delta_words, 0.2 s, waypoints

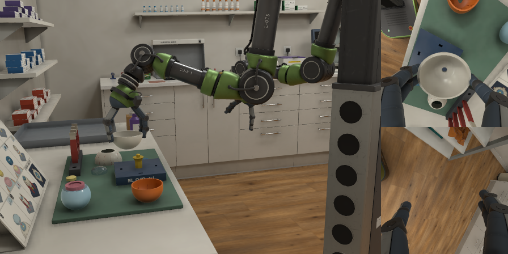R 217 389 1767, -30 91 30, -64 -42 64, 126, tips 0 -75 146, 12 74 147, -12 74 147. L -201 295 1154, 0 100 -1, -83 -1 -56, 85, tips 0 51 145, 12 -50 147, -12 -51 146. Base. Camera 448, -1 23 97, 100 2 0

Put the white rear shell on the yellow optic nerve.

R left 1 tipaway 0i500500500m500500500 L right 27 down 13 away 23 cw 1 close 15t500486500i500512500m500512500 B500500500
